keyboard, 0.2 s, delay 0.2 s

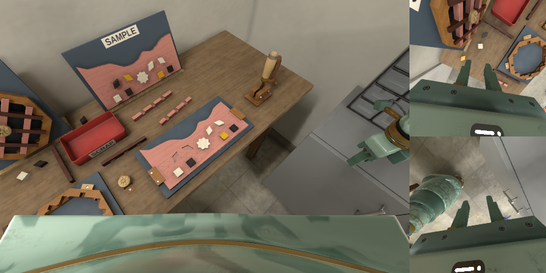R 431 473 197, 0 100 -1, 95 1 30, 38. L -621 332 160, 11 98 17, 84 0 -54, 30. Base. Head 0 60. Camera 587, 0 87 50, 100 0 0

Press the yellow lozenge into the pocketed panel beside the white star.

L> a18 f40 s5 i1 l1
